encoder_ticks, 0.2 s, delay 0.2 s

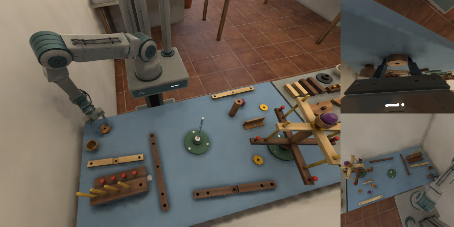R joints 59 60 -23 117 80 65 0, 273 -326 16, 61 35 -71, -50 86 -1, 56. Torso joints 551. Base. Camera 767 -11 799, -53 9 -84, 24 97 -5
2719,2735,1786,3383,2954,2792,2049,56,551,0,0,2048

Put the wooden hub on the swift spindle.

2719,2734,1787,3385,2958,2791,2045,45,551,0,0,2048
